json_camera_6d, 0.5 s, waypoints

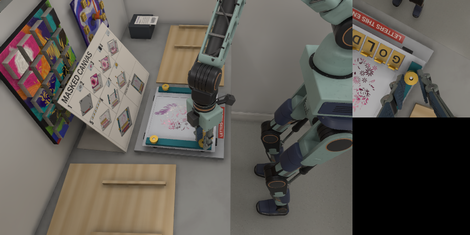R 89 76 853, 6 62 78, 57 62 -54, 29. Base. Camera 799, -6 -62 -78
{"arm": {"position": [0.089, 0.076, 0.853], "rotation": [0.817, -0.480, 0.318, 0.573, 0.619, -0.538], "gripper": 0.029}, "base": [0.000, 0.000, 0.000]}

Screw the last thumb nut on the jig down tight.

{"arm": {"position": [0.090, 0.076, 0.852], "rotation": [0.883, 0.329, -0.335, -0.465, 0.709, -0.530], "gripper": 0.020}, "base": [0.000, 0.001, 0.000]}
